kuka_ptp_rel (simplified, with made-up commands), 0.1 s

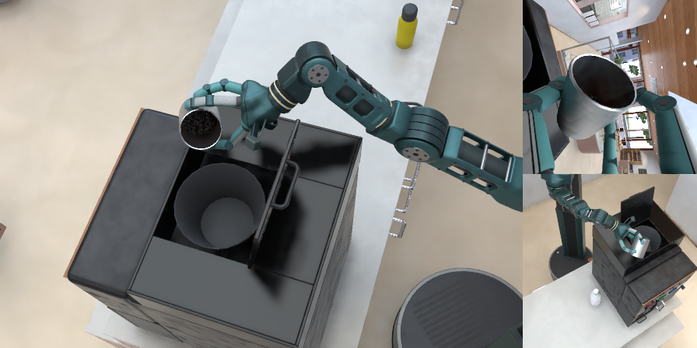R joints -45 108 27 37 -90 24, 520 589 794, 50 86 -13, 64 -26 72, 75, tips 0 -72 151, 27 16 152, -29 17 151. Torso joints 811. Camera -115 652 1828, 40 -10 -91, -44 -89 -10

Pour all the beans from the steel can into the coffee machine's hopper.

PTP_REL {A1 -1.11, A2 0.01, A3 -0.61, A4 -0.89, A5 0.21, A6 -1.77}
GRIP(60.5)
